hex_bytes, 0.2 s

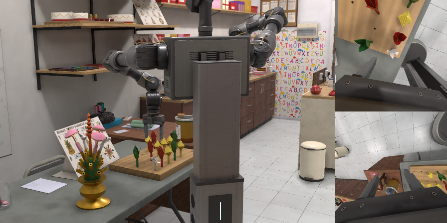R 408 270 2345, 10 94 31, -47 32 -82, 68. L -84 538 2080, -1 100 1, 90 1 -43, 78. Base. Camera 769, 0 19 98, 100 2 0

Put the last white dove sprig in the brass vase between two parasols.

80080080080080080061A7E98548FC7EE7E59034A1800800800
